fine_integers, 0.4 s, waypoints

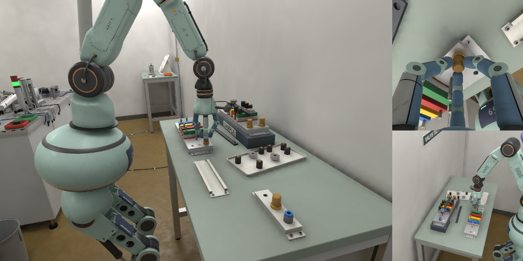R 350 -96 60, 0 0 -100, -97 -25 0, 18, tips 0 -17 147, 15 10 147, -15 9 146. Base. Camera 125 -886 390, 22 91 -35, 97 -25 -4
35008,-9639,6049,24765,-19265,-7,1830,0,-1656,14660,1498,960,14671,-1477,862,14650,0,0,0

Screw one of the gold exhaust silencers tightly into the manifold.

35054,-9647,6719,28594,-12942,33,2354,0,-1959,14654,1627,977,14634,-1698,957,14590,3,-41,1
